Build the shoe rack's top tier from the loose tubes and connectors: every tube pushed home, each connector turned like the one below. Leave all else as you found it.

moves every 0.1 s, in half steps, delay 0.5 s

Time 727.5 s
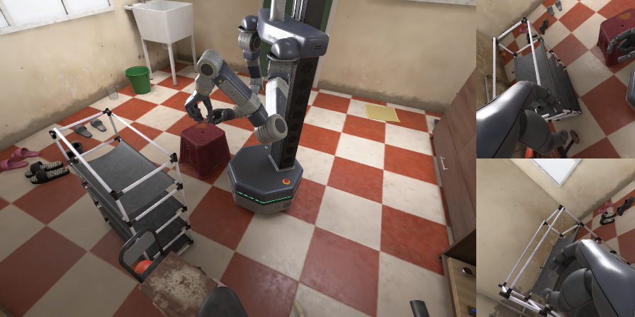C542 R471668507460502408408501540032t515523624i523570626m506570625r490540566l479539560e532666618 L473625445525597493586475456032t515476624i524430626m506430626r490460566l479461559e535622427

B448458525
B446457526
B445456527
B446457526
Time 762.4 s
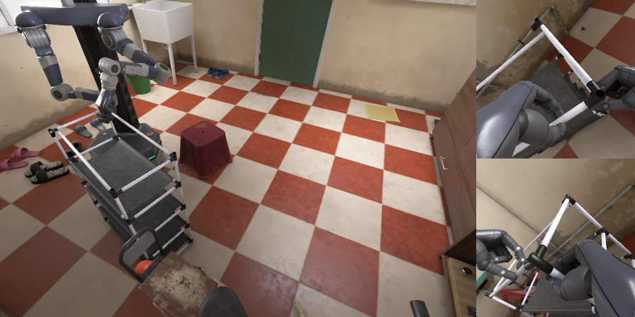C542 R329675521578502437437501422000t515546622i524549625m505543620r490543556l478541551e232670582 L342662510514597521562475574007t516464624i524443625m507443625r490457556l478458551e391636576

L501502502
Lt501479491m499511494
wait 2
R496498502 L501500502
R498498501 L502500504t501477491m498512494
L500498504
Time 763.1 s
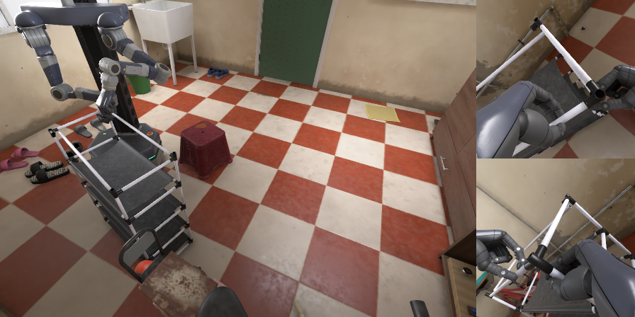C542 R329675521578502437437501422000t515546622i524549625m505543620r490543556l478541551e232670582 L342662511514597521562475574007t516464624i523442625m507443625r490457556l478458551e391636577

R498500501
R497500499 L499498503
L499498503
L498498501
hold
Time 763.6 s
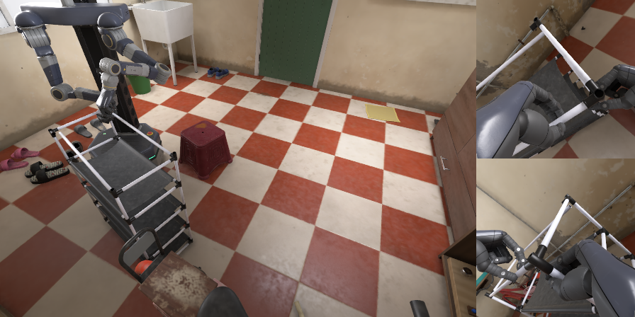C542 R329675521578502437437501422000t515546622i524549625m505543620r490543556l478541551e232670582 L342662511514597521562475574007t515464624i523442625m507443625r490457556l478458551e391636577

L496500502
hold
L498502501
hold
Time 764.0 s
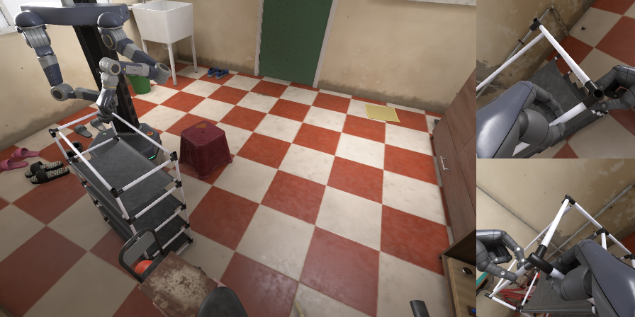C542 R330676521578502437437501422000t515546622i524549625m505543620r490543556l478541551e232670582 L342662511514597521562475574007t515464624i523442625m506442625r490457556l478458551e391636577

L499502503
L500500504
L502500504
L502500504
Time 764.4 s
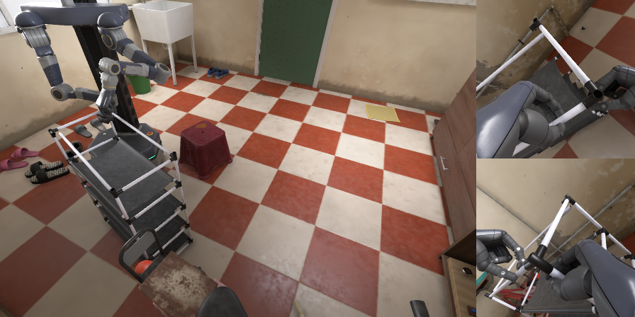C542 R329676521578502437437501422000t515546622i524549625m505543620r490543556l478541551e232670582 L342662511515597521562475574007t515464624i523442625m506442625r490457556l478458551e391636577

L499500503
L498498501
hold
hold
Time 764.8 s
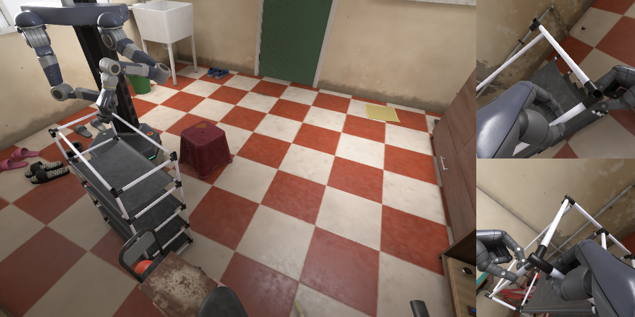C542 R329676521578502437437501422000t515546622i524549625m505543620r490543556l478541551e232670582 L342662511514597521562475574007t515464624i523442625m506442625r490457556l478458551e391636577

R500498500 L499500503
L497500503
R500500500 L495500504
R501500497
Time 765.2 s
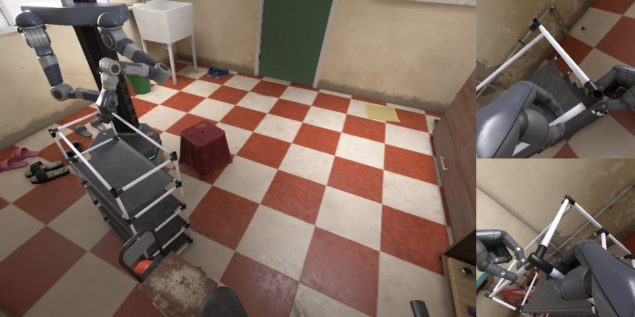C542 R329676521578502437437501422000t515546622i524549625m505543620r490543556l478541551e232670582 L342662511514597521562475574007t515464624i523442625m506442625r490457556l478458551e391636577

R503498497 L495500504
L495500504
R503500497 L494500507
hold
hold
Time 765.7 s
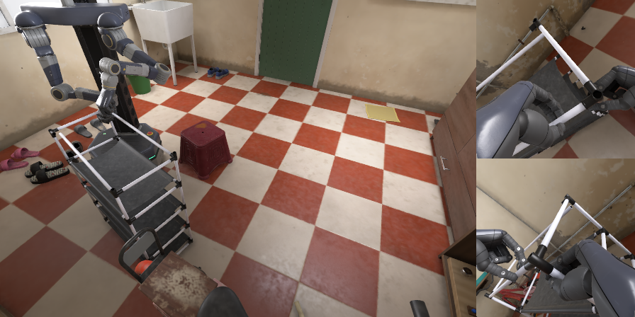C542 R330676521578502437437501422000t515546622i524549625m505543620r490543556l478541551e233670582 L341662511515597521562475575007t515464624i523442625m506442625r490457556l478458551e391636577

L493500505
hold
hold
hold
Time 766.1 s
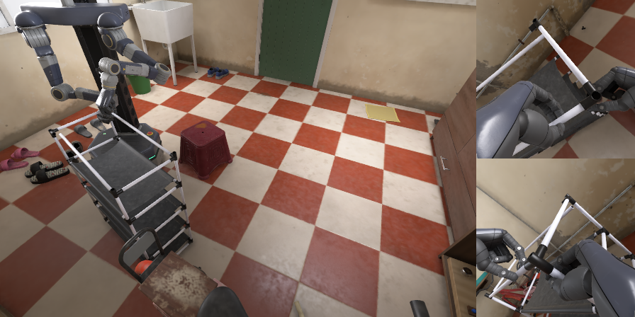C542 R330676521578502437437501422000t515546622i524549625m505543620r490543556l478541551e233670581 L341662511515597521562475575007t514464624i523442625m506442625r490457556l478458551e391636577

R498498501 L498498501500500500500
hold
hold
hold
Lt503478491i499510496
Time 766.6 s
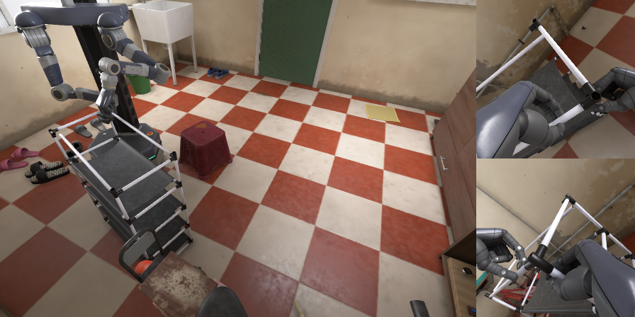C542 R330676521578502437437501422000t515546622i524549625m505543620r490543556l478541551e233670581 L341662511515597521561475575007t514464624i523442625m506442625r490457556l478458551e391636577

R498498501500500500500
hold
Rm499493496
Rt504523487i493477486
Rt502517491i495483491m499495497 Lt502483494i499507497m500509496
R502498499t498505497i499495498m498499499 L497500503t501494498i500503499m500503499
